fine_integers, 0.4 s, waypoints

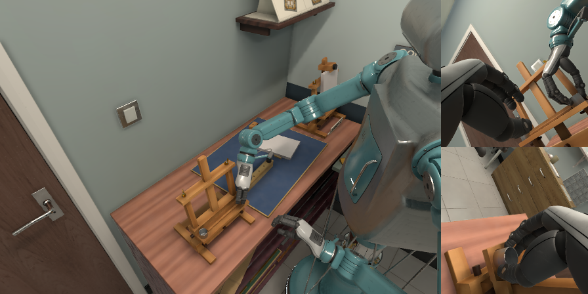R 473 20 930, 14 7 -99, 0 100 8, 22, tips 15 29 124, 24 66 125, 7 65 126. L 328 140 961, 86 -26 -44, -44 9 -89, 26, tips 15 -26 124, 24 -67 125, 6 -67 126. Base. Camera 350 635 1696, 23 -74 -64, -97 -25 -6
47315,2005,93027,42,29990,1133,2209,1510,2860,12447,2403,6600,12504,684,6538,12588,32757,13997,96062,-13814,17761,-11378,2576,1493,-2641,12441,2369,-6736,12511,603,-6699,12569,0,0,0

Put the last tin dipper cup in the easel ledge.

47293,1998,92633,68,30035,976,820,1602,3665,12248,2333,6268,12433,620,6023,12407,32754,13994,96063,-13815,17760,-11379,2571,1545,-2565,12438,2368,-6742,12509,694,-6625,12560,27,41,-1
